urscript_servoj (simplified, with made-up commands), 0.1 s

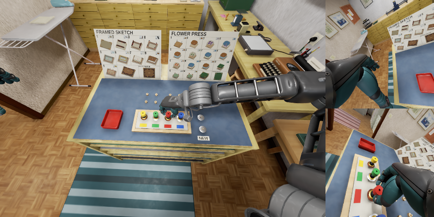R joints 121 62 -126 129 -107 43 -142, 460 -166 946, 0 0 -100, 81 58 0, 28, tips 15 25 124, 24 67 125, 6 68 125, -10 43 55. L joints 99 53 -61 98 75 -98 40, 560 272 1213, 0 0 -100, -100 0 0, 96, tips 15 12 123, 21 -106 124, 4 -106 125, -13 -107 122. Torso joints 521. Base. Head -24 58. Camera 223 -28 1431, 49 -22 -85, -41 -91 0
right: servoj([2.1119, 1.0901, -2.2007, 2.2587, -1.8614, 0.7583, -2.4739])
right: rq_move(181)
right: set_thumb([0.015, 0.025, 0.124])
right: set_index([0.024, 0.067, 0.125])
right: set_middle([0.006, 0.068, 0.125])
right: set_ring([-0.010, 0.043, 0.055])
left: servoj([1.7315, 0.9229, -1.0721, 1.7185, 1.3015, -1.7082, 0.7060])
left: rq_move(0)
left: set_thumb([0.015, 0.012, 0.123])
left: set_index([0.021, -0.106, 0.124])
left: set_middle([0.004, -0.106, 0.125])
left: set_ring([-0.013, -0.107, 0.122])
set_torso([0.521])
set_base([0.000, 0.000, 0.0000])
set_head([-0.4210, 1.0097])

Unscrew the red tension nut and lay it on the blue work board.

right: servoj([1.9706, 1.0630, -2.0359, 2.3197, -2.1022, 1.0300, -1.9744])
right: rq_move(164)
right: set_thumb([0.015, 0.022, 0.124])
right: set_index([0.024, 0.071, 0.125])
right: set_middle([0.006, 0.071, 0.126])
right: set_ring([-0.010, 0.042, 0.061])
left: servoj([1.7330, 0.9215, -1.0718, 1.7162, 1.3016, -1.7093, 0.7050])
set_base([0.000, 0.000, -0.0001])
